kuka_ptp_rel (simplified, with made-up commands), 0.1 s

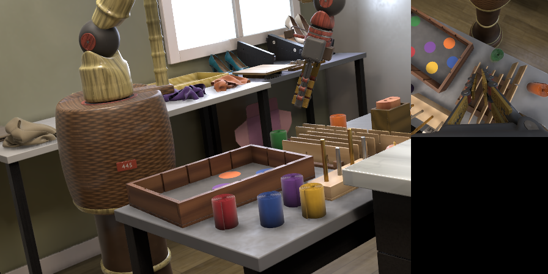R joints -48 39 30 52 -3 80 -5, 467 474 169, -21 -31 -93, -81 59 -1, 13. Torso joints 283. Camera 2051 -202 498, -95 24 -23, 27 95 -14

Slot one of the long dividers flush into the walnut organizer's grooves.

PTP_REL {A1 -0.19, A2 0.14, A3 0.25, A4 -0.36, A5 1.35, A6 -2.55, A7 3.04}
